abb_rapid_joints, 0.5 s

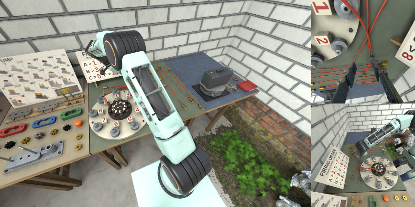R joints -12 48 8 66 -40 73 -72, 663 24 103, 12 -52 -84, 97 24 -1, 44. Torso joints 308. Base. Camera -8 105 591, 60 -25 -76, -38 -92 0
MoveAbsJ [-11.6,47.9,7.7,66.2,-40.0,73.4,-72.4], vmax, fine, tool0;
g_MoveTo 44.0;
Set_torso [308.3];
Set_base [0.0,0.0,0.0];

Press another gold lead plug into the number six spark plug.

MoveAbsJ [-16.6,55.8,1.5,63.5,-50.6,70.3,-68.1], vmax, fine, tool0;
g_MoveTo 69.6;
Set_base [0.0,-0.1,0.0];
